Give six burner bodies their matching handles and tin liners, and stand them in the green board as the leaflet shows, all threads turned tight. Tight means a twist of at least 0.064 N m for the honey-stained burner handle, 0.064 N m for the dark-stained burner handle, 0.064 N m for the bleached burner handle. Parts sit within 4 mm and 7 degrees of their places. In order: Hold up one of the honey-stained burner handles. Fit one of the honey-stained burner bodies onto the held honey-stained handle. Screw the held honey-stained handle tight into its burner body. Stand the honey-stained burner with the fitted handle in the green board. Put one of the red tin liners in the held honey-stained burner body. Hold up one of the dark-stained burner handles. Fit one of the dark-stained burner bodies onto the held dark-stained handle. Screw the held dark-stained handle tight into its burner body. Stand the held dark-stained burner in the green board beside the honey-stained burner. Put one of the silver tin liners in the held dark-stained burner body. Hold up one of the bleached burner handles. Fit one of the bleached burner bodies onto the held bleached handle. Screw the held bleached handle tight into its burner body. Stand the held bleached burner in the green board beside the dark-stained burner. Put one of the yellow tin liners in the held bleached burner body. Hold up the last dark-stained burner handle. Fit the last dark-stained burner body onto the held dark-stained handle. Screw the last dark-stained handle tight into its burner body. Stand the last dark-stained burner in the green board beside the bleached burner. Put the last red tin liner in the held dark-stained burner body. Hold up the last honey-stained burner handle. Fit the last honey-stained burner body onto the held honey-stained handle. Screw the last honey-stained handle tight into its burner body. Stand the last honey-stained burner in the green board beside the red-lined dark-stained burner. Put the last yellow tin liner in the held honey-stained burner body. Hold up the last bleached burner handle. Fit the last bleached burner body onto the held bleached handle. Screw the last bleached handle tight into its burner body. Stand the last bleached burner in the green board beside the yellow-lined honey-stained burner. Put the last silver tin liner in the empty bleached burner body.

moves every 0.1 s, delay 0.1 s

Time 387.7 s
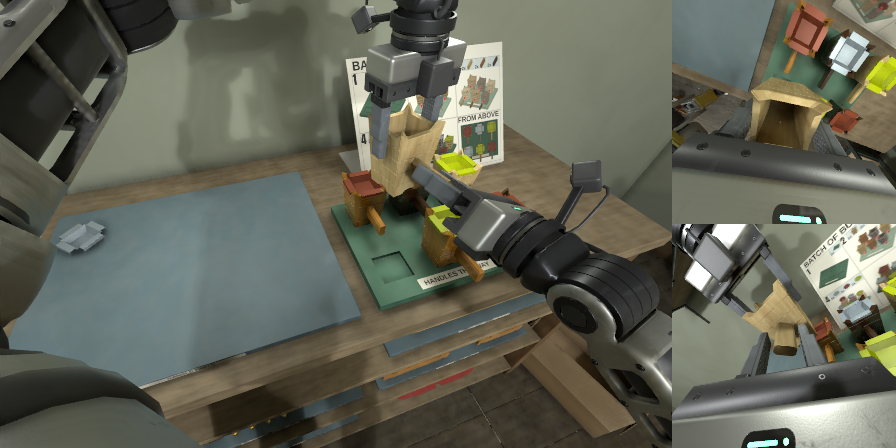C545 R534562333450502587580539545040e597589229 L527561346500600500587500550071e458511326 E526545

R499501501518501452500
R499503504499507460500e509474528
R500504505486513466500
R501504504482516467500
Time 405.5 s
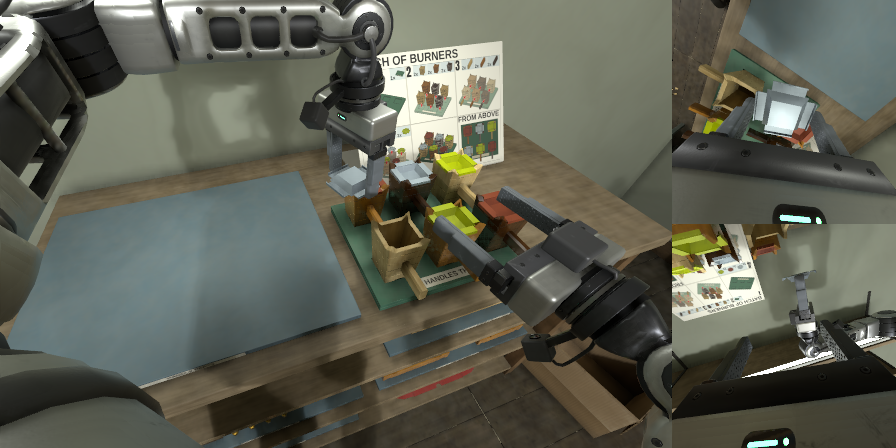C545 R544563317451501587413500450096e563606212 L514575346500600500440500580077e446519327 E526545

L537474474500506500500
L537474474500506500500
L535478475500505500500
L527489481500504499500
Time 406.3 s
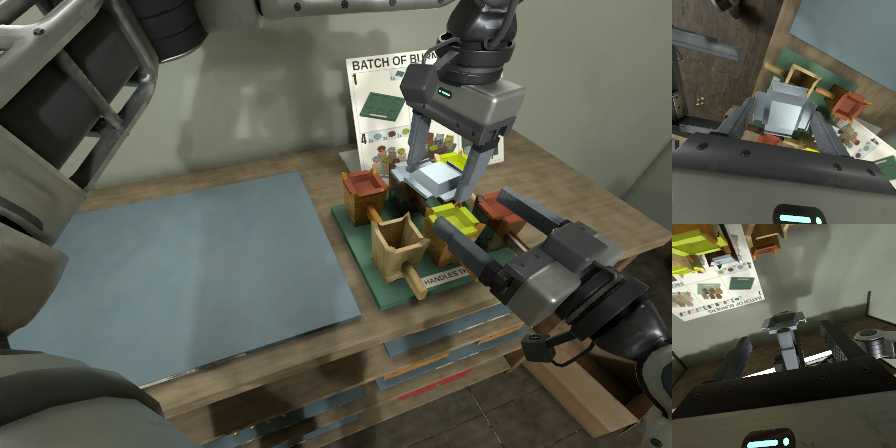C545 R544563317450501587413500450096e563606212 L537563330500600500450500586077e465513326 E526545

hold
hold
hold
R495499512501499501500
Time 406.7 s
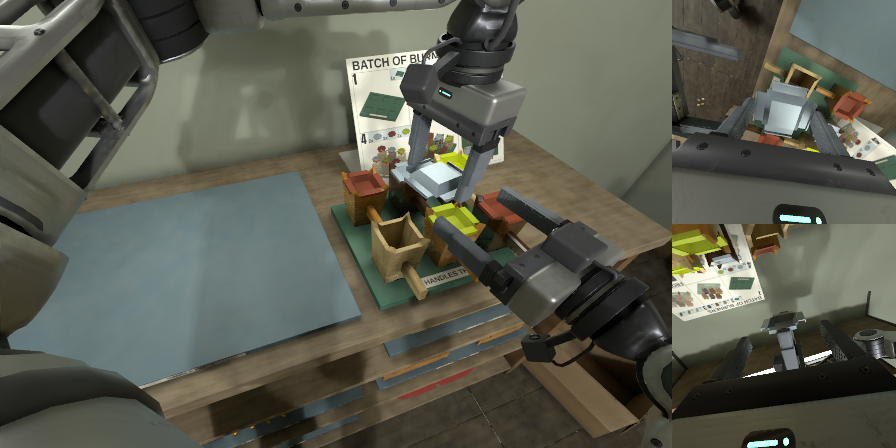C545 R544563317450501587413500450096e563606212 L537563330500600500450500587077e465513326 E526545

R490497524502499501500
R486497529
R485499527
R487499521
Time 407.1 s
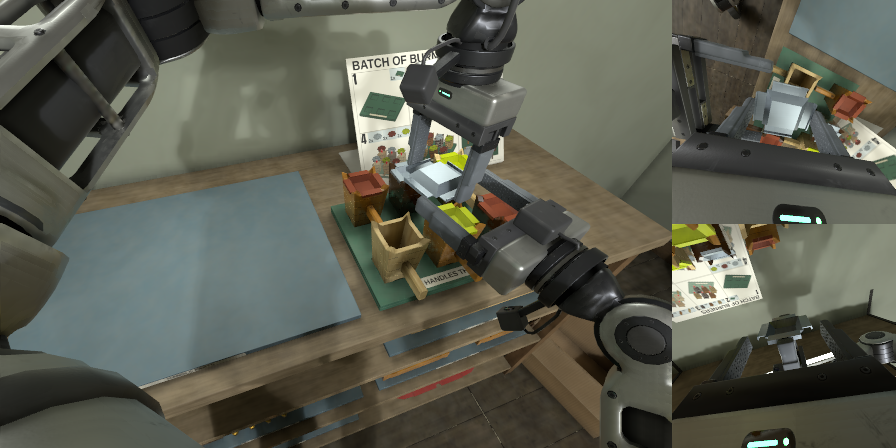C545 R538562328450499586414500450096e560605222 L537563330500600500450500587077e465513326 E526545

R491499514
R496500507
hold
hold
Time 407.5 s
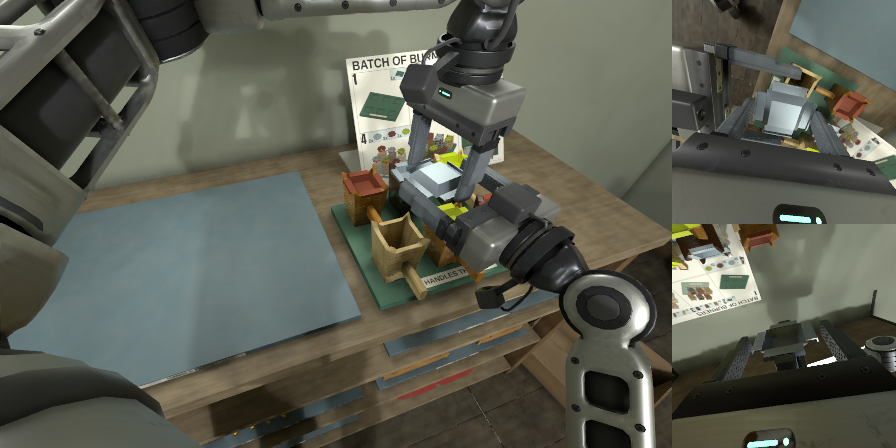C545 R536562332450499586414500450096e559604225 L537563330500600500450500587077e465513326 E526545

R500500500500500500477
R500500500
hold
hold
hold
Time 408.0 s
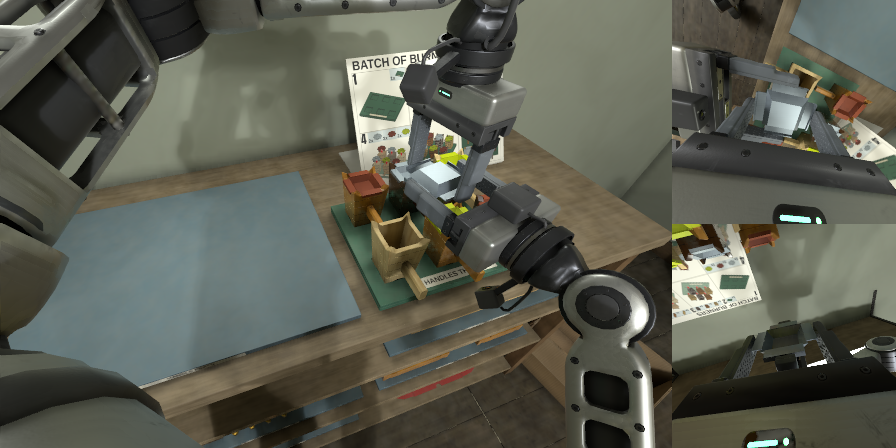C545 R536562332450499586414500450078e559604225 L537563330500600500450500587077e465513326 E526545

hold
hold
hold
R501500500
hold
hold
L500500500500500500515
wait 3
L500491500
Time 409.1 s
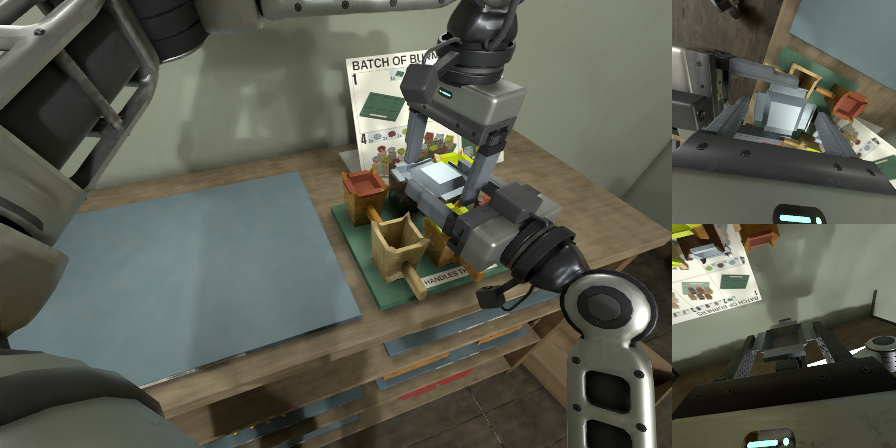C545 R536562332450499586414500450078e559604225 L537563330500600500450500587092e465513326 E526545

L500475500
L500459500
L500448500
L500456500
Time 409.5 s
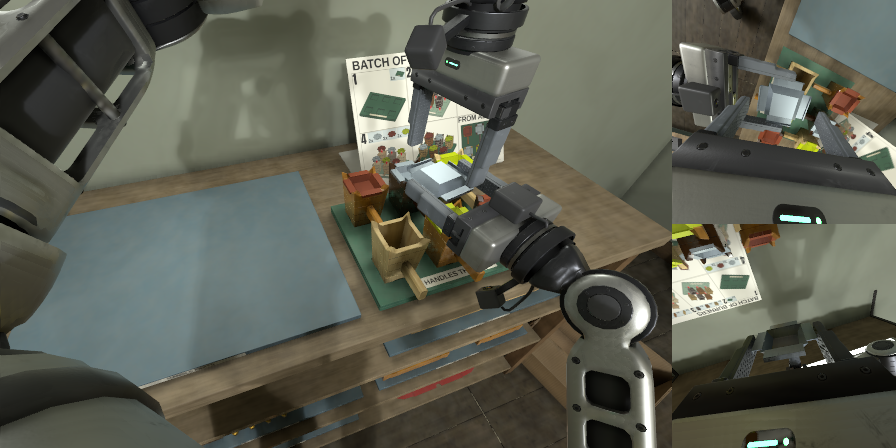C545 R536562332450499586414500450078e559604225 L537554330500600500450500587092e465509325 E526545

L500478499
R500500500507501488500
R500499500519501468500
R500499500527501453500
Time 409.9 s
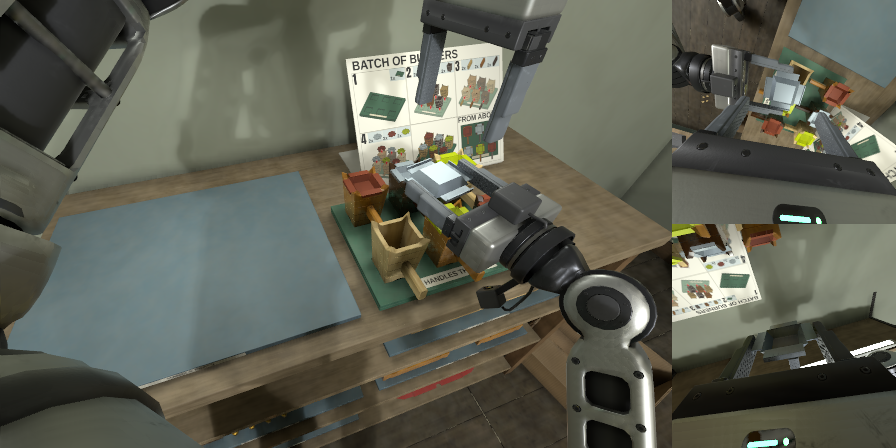C545 R536562332450499587414508450078e560604225 L537542330500600500450500587092e467504323 E526545

R501500500530500448500
R500500500530500448500e549486500 L500500501
R500500500530501448500
R500500499530501448500
